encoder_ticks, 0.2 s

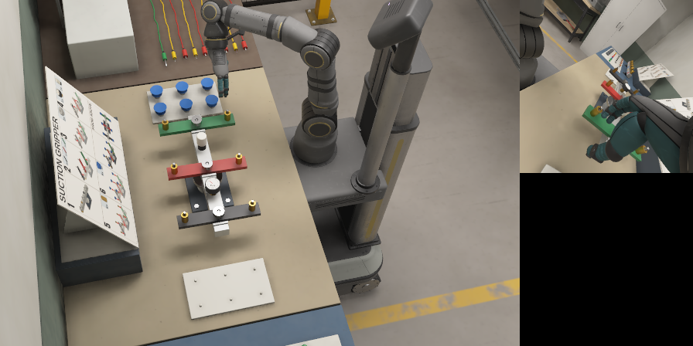R joints 15 -1 -23 97 33 103 -118, 332 -101 989, 0 2 -100, 13 99 2, 47, tips 12 9 105, 20 69 106, 6 69 105. Torso joints 390. Base. Camera 602 1211 2491, -17 -54 -82, -97 23 5
2223,2040,1790,3147,2426,3223,704,47,12,9,105,20,69,106,6,69,105,390,0,0,2048

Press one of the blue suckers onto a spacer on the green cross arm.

2267,2106,1750,3162,2445,3143,681,50,12,8,104,20,70,106,6,70,105,390,0,0,2048
